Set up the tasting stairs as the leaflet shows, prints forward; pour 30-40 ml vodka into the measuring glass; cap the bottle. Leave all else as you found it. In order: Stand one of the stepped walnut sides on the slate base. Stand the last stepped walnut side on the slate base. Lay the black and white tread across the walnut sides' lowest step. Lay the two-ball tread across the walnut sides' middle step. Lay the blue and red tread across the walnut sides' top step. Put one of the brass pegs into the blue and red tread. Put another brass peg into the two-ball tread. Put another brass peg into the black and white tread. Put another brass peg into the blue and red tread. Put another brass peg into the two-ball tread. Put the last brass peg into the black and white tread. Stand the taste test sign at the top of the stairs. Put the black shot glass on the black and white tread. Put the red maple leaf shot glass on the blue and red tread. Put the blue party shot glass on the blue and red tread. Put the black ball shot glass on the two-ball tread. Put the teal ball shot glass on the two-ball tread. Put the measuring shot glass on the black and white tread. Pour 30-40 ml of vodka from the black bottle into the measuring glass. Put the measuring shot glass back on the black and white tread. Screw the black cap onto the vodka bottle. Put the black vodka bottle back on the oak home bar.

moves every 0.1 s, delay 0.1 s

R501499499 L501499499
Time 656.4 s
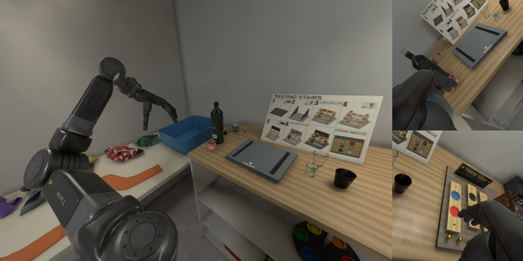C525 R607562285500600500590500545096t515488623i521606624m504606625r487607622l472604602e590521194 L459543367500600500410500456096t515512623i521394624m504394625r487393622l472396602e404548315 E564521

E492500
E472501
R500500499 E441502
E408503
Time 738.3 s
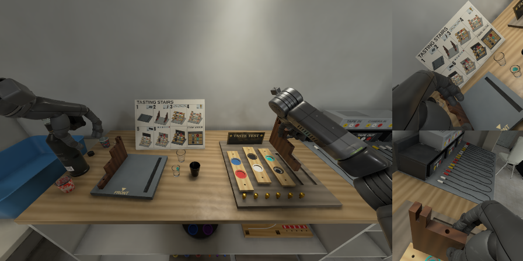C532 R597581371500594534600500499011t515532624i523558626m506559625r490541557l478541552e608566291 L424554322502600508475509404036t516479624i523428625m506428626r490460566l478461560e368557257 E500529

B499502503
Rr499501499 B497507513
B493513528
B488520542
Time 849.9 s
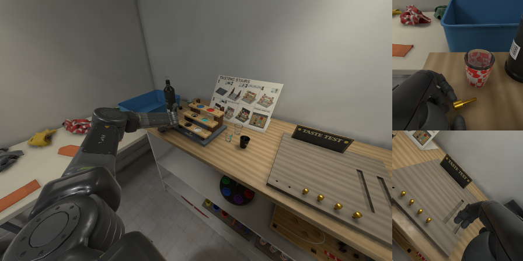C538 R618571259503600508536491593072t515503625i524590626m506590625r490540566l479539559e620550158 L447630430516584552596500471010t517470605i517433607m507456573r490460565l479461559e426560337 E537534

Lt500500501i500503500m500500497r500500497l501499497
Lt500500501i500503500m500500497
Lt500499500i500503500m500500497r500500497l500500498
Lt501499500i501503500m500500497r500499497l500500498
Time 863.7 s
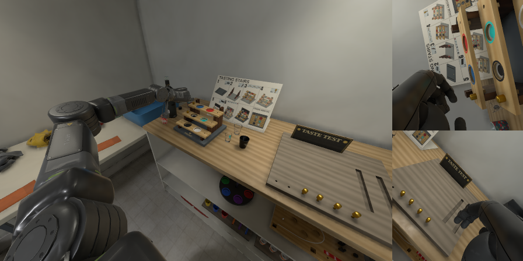C538 R618571259504600508536491593072t515503625i524590626m506590625r490540566l479539559e620550158 L479582432496554584400506492014t517473607i517432608m507456574r490460566l478460559e411550328 E537534

B502478444
B502475438
B502476441
B501480451
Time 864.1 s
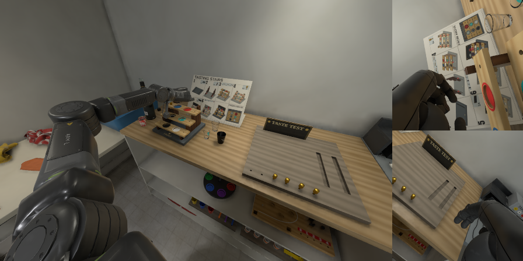C538 R619571258503600508537491593072t515503625i524590626m506590625r490540566l479539559e619550157 L479582432496554584400505492014t517473607i517432608m507456574r490460566l478460559e411550329 E537534

B501487467
B500495485
hold
hold
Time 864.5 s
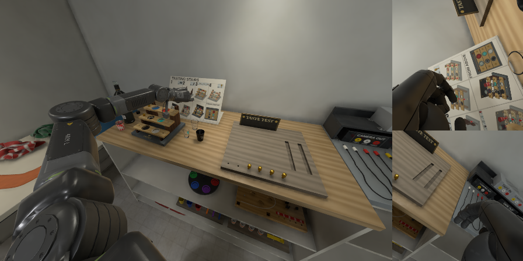C537 R618571259503600509536491593072t515503625i524590626m506590625r490540566l479539559e618550159 L478581432496553584400505492014t517473607i517432608m507456574r490460566l478460559e410550330 E537534

hold
hold
hold
L501479499
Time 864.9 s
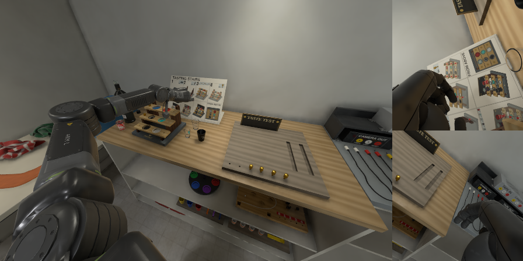C538 R618571259503600508536491593072t515503625i524590626m506590625r490540566l479539559e620550158 L479582432496554584400505492014t517473607i517432608m507456574r490460566l478460559e411550329 E537534

L500464500
L499469499
L500488499
hold
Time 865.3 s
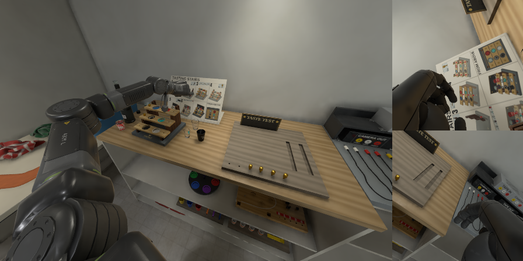C538 R618571259503600508536491593072t515503625i524590626m506590625r490540566l479539559e619550158 L479572432496553584400505492014t517473607i517432608m507456574r490460566l478460559e411549329 E537534

hold
hold
L500500499
L500500498499500500500
L503500497496499498500
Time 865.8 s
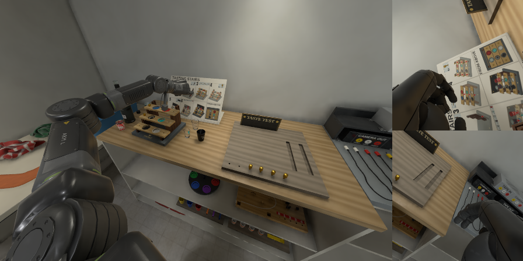C538 R618571259503600508536491593072t515503625i524590626m506590625r490540566l479539559e619550158 L479572432496554584400505492014t517473607i517432608m507456574r490460566l478460559e411548329 E537534

L509501494491497495500
L515503488484495493500
L520504483477493491500
L523502478473490489500
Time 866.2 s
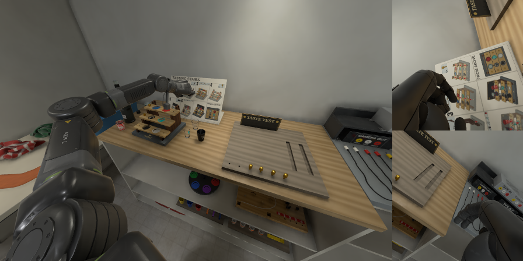C538 R618571259503600508536491593072t515503625i524590626m506590625r490540566l479539559e620550158 L482574429496564576401510487014t517473607i517432608m507456574r490460566l478460559e413547330 E537534

L525501473470488489500e516486507
L526499470468486490500e517483505
L524497469469485492500e518485506
L521496469471484494500
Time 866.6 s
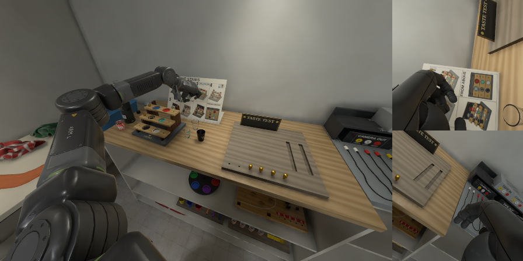C538 R618571259503600508536491593072t515503625i524590626m506590625r490540566l479539559e619550158 L492576418499590543407515465014t517473607i517432608m507456574r490460566l478460559e419542332 E537534

L518494472475485496500
L514494477479487498500
L509495483485490499500
L505496489491494499500
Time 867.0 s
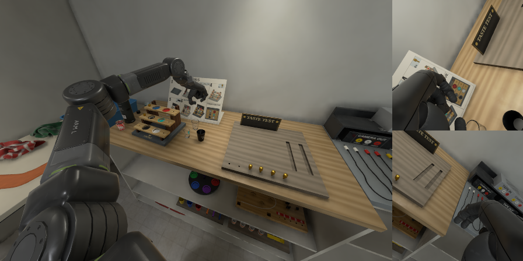C538 R618571259503600508536491593072t515503625i524590626m506590625r490540566l479539559e619550158 L499575406500599511417506445014t517473607i517432608m507456574r490460566l478460559e425538334 E537534

hold
hold
L500499500
hold
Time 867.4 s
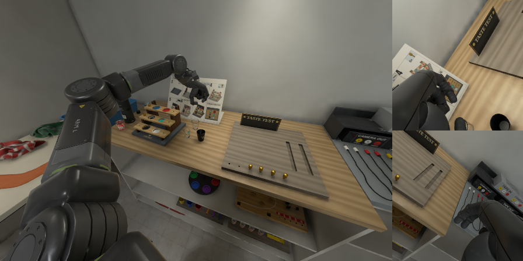C538 R618571259503600508536491593072t515503625i524590626m506590625r490540566l479539559e619550158 L501574402500600500421500438014t517473607i517432608m507456574r490460566l478460559e427537334 E537534

hold
Lt501503504i500496505m499500504
Lt501513514i500485515m499498521
Lt501524518i502471517m498477543
Lt499531513i504469510m500445546
L500499499500499500500t500526504i505481502m500446530
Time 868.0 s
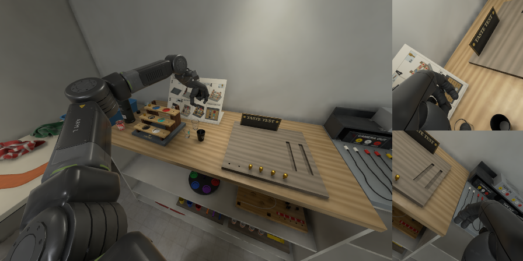C538 R618571259503600508536491593072t515503625i524590626m506590625r490540566l479539559e619550158 L501574402500600500421500438026t518480616i517422619m506457587r490460566l478460559e427537334 E537534

Lt498515499i505492499m502458509
Lt498507498i503496499m501481500
hold
L502501497500499500500t499497501i501504501m500503500
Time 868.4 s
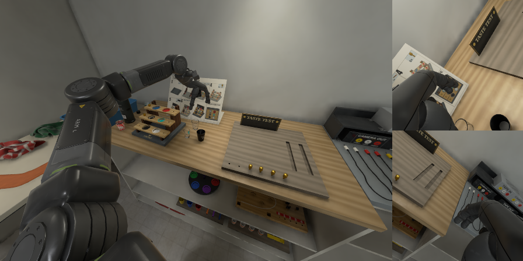C538 R618571259503600508536491593072t515503625i524590626m506590625r490540566l479539559e619550158 L501574402500600500422500438096t516511624i523395625m506397626r490460566l478460559e427537334 E537534

L514508484500492500500t500490501i500511501m500511499
L527515469500485500500t500487501i500512501
L534519460500482500500t500488500i500511500m500511500
L535519459500481500500t500490500i500510500m500512501e511487500
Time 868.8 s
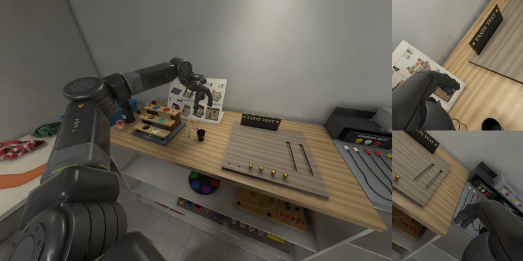C538 R618571259503600508536491593072t515503625i524590626m506590625r490540566l479539559e619550158 L507577396500600500429500430083t515503625i523405626m506403625r490460566l478460559e426536334 E537534

L535520459500480500500t500488500i500511500m500512501e520484502
L535520460500480500500t500487500i500510500m500512500e529484504
L535521460500480500500t500489500i500510500m500512500
L535520460499480500500t500490500i500511500m500513500
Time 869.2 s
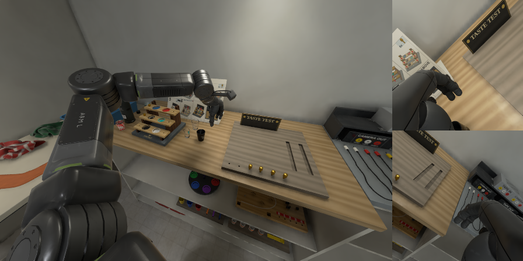C538 R618571259503600508536491593072t515503625i524590626m506590625r490540566l479539559e619550158 L521586379500600500451500413056t515489625i523418626m506417626r490460566l478460559e433530335 E537534

L535520460499480499500t500491500i500512500m500512500
R499499500 L535521460500480499500t500491500i500506500m500506500e557490501
L535521460500480500500t500497500i500506500m500504500
L535520460500480500500t500496500
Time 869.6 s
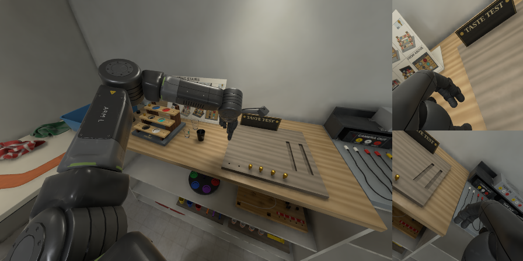C538 R618571259503600508536491593072t515503625i524590626m506590625r490540566l479539559e619550158 L536595363500600500478500402031t515477625i523430626m506431626r490460566l478460559e453526337 E537534

L535521459499479500500t500498499i500504499m500503499
L533521461499480500500t500492498i500505499m500505498r500500498l501500499e561507488
L525522469500485500500t500499500i501500500m500500499r501500500l501500501e549509488
L518523478500490499500i500499500e536512491
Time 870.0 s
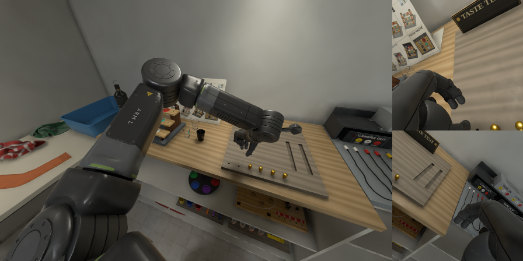C538 R618571259503600508536491593072t515503625i524590626m506590625r490540566l479539559e619550158 L551604346500600500507500400023t515473624i523435625m506434625r490460566l478460559e479527334 E537534

L508515490500494499500r500500501
L501506497i500499500
hold
hold
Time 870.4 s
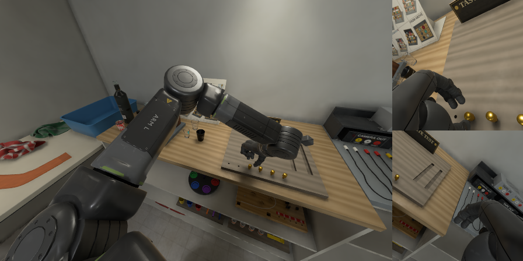C537 R618571259503600508536491593072t515503625i524590626m506590625r490540566l479539559e619550159 L556610341500600500517500401025t515473624i523434625m506433625r490460566l479461560e489531332 E537534

hold
hold
hold
L498499500
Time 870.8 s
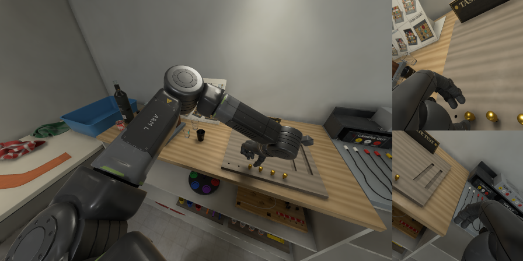C537 R618571259503600508536491593072t515503625i524590626m506590625r490540566l479539559e619550158 L556610341500600500517500401025t515473625i524434625m506433625r490460566l479460560e489531332 E537534

hold
hold
hold
L498508500
L497517500
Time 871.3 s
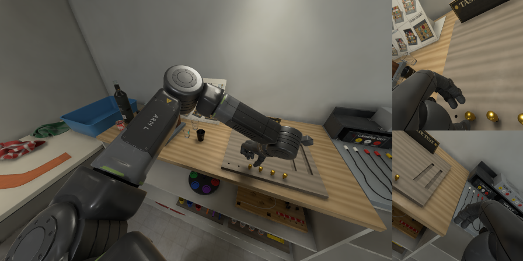C537 R618571259503600508536491593072t515503625i524590626m506590625r490540566l479539559e619550158 L556610341500600500516500401025t515473625i524434625m506433625r490460566l479460560e489531332 E537534

L497519500
L498514500
L498508500
hold
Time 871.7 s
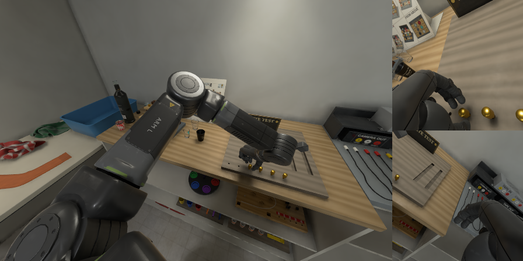C537 R618571259503600508536491593072t515503625i524590626m506590625r490540566l479539559e619550158 L555617341500600500516500401025t515473625i524434625m506433625r490460566l479460560e490535333 E537534

hold
hold
Lt500494500i500505500m500504501
hold
Li500505500m500504500
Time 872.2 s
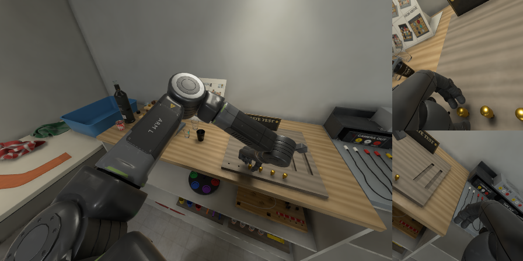C537 R618571259503600508536491593072t515503625i524590626m506590625r490540566l479539559e619550158 L555618341500600500516500401024t515473625i524434625m506433625r490460566l479460560e490535333 E537534

Lt500495500i500505500m500506500
Lt500495500i500505500m500506500
Li500505500
Lt500499500m500506500
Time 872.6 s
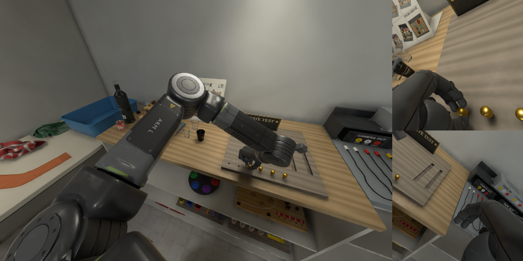C537 R618571259503600508536491593072t515503625i524590626m506590625r490540566l479539559e619550158 L555618341500600500516500401010t515466625i524441626m506440626r490460566l479460560e490535333 E537534

L499499500t500498499i499502499m500502499
Lt500492497i499503498m500503498r500500499l500500499
Lt501485495i499505498m500504497r500500497l500500497
Lt501483495i499507498m500506497
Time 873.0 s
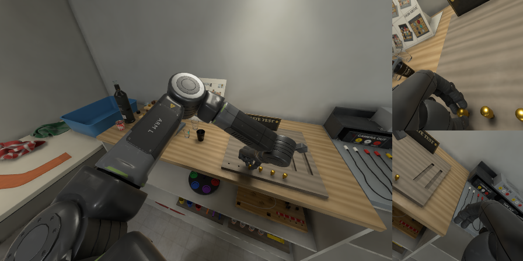C537 R618571259503600508536491593072t515503625i524590626m506590625r490540566l479539559e619550158 L555618341500600500516500401008t515466625i524442625m506443626r490460566l479460560e490535333 E537534

Lt502485495r500500497
L499494500i498508497m500507497r500500497l501499498
L499485500l501499498
L497476501t501487496r500500497l501499498
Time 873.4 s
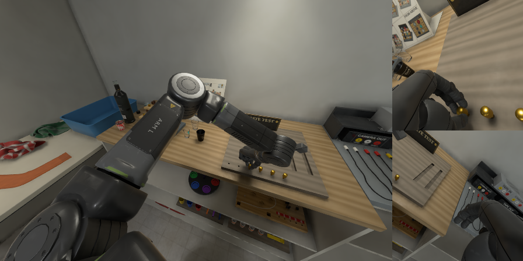C537 R618571259503600508536491593072t515503625i524590626m506590625r490540566l479539559e619550158 L555618341500600500516500401006t515463624i524442626m506443625r490460562l479460557e490535333 E537534

L494473502r500500497l500500498e491483498
L483477507500498500500e483484501
L466485517500495500500r500499497l500500498e469488507
L453491524499493500500e458493511
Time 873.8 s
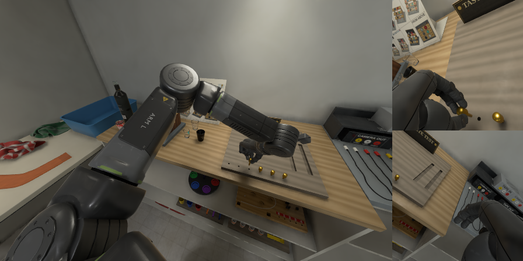C537 R618571259503600508536491593072t515503625i524590626m506590625r490540566l479539559e619550159 L552608342500600500517500402006t515463624i524442625m506443625r490460559l479460554e485529333 E537534

L449493527500493500500l500499498e454496511
L448494527500493500500e454497508
L449494527500492500500r500499499l500499498e454498505
L450493526500492500500e452506505
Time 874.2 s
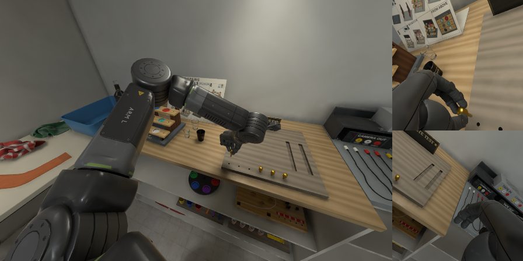C538 R618571259503600508536491593072t515503625i524590626m506590625r490540566l479539559e619550158 L535605351500600500526500403006t515463624i524442625m506443625r490459557l478459552e466527337 E537534

L449494526500492501500e450514505
L449494527500491501500t502486495r499498499e451514502
L448496527500490500500e455509497
L449496526500490500500e457512495
